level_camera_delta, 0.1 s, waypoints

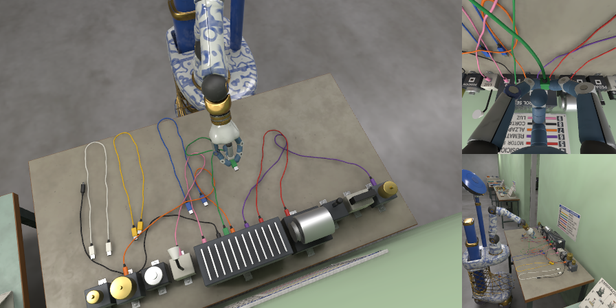R 19 951 384, 18 83 -53, 96 -26 -9, 15, tips 0 -3 146, 14 18 142, 18 -10 95. Base. Camera 1086, 2 92 40, 100 -2 0

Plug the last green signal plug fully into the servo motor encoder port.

R572503520502494500485t500516490i485478488m500500500
